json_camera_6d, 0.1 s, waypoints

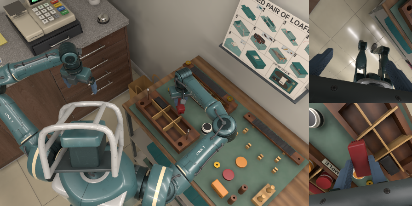R 128 -3 1321, 1 55 83, -98 19 -11, 33. L -309 -65 1135, 1 55 83, 96 23 -16, 110. Base. Camera 1254, 0 -55 -83
{"right": {"position": [0.128, -0.003, 1.321], "rotation": [0.220, 0.813, -0.540, -0.975, 0.191, -0.110], "gripper": 0.033}, "left": {"position": [-0.309, -0.065, 1.135], "rotation": [0.282, -0.802, 0.527, 0.959, 0.233, -0.160], "gripper": 0.110}, "base": [0.000, 0.000, 0.000]}

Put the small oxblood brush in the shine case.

{"right": {"position": [0.108, 0.003, 1.318], "rotation": [0.433, 0.750, -0.500, -0.901, 0.369, -0.228], "gripper": 0.000}, "left": {"position": [-0.309, -0.065, 1.135], "rotation": [0.282, -0.802, 0.527, 0.959, 0.233, -0.160], "gripper": 0.110}, "base": [0.000, 0.000, 0.000]}
